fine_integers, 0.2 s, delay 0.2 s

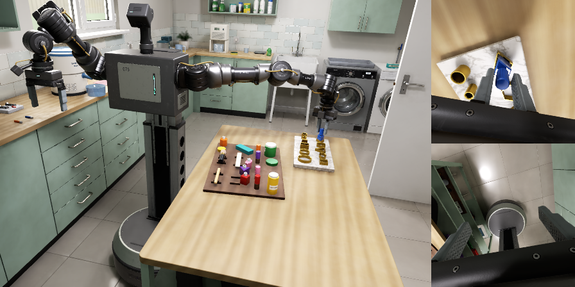R 585 -92 324, 0 0 -100, 0 -100 0, 110. L -202 848 80, 0 0 -100, 45 89 0, 28. Base. Camera 1441 753 665, -88 -25 -40, -29 96 3
58530,-9246,32390,31408,-6,-5,11000,-20223,84820,8010,7335,30508,-2,2847,0,0,0

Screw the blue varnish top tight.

58521,-9307,32364,31413,-15,-10,11000,-20234,84726,8056,-7814,30410,25,2847,-5,3,1
